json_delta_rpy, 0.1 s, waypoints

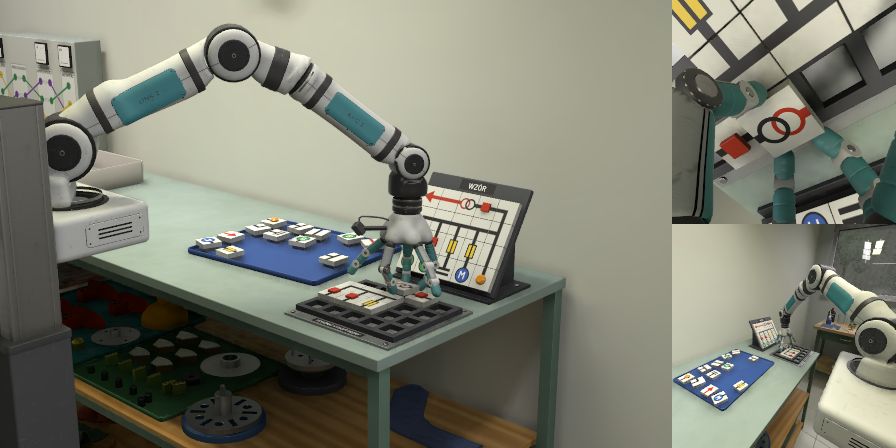R 578 -388 903, -7 -3 -100, 100 1 -7, 49, tips 0 -34 146, 112 -36 129, 19 26 146, -19 26 146, -112 -36 129. Base. Camera -882 -1652 1574, 68 68 -27, 70 -71 -1

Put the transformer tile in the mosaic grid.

{"arm": {"position": {"x": -0.7, "y": 0.0, "z": -1.5}, "rotation": {"roll": -0.6, "pitch": -0.2, "yaw": -0.4}, "grip": 0.22, "thumb": {"thumb_x": 0.0, "thumb_y": 7.4, "thumb_z": -2.3}, "index": {"index_x": -0.1, "index_y": 0.0, "index_z": 0.0}, "middle": {"middle_x": -2.5, "middle_y": -5.1, "middle_z": -2.0}, "ring": {"ring_x": 2.5, "ring_y": -5.1, "ring_z": -2.0}, "little": {"little_x": -0.3, "little_y": -0.1, "little_z": -0.3}}, "base": {"forward": -0.2, "left": 0.0, "turn_left": 0.0}}
